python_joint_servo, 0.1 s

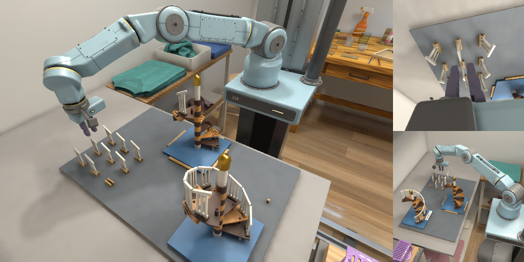R joints 30 71 14 41 -40 84 43, 695 -312 121, -3 0 -100, -100 -4 3, 14. Torso joints 579. Base. Camera 939 286 566, -63 -45 -64, -57 82 -1
arm.servo_j([0.530, 1.231, 0.251, 0.712, -0.691, 1.474, 0.749])
arm.gripper.move(0.014)
torso.move(0.579)
base.move(0.000, 0.000, 0.000)

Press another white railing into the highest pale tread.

arm.servo_j([0.528, 1.260, 0.240, 0.674, -0.688, 1.480, 0.773])
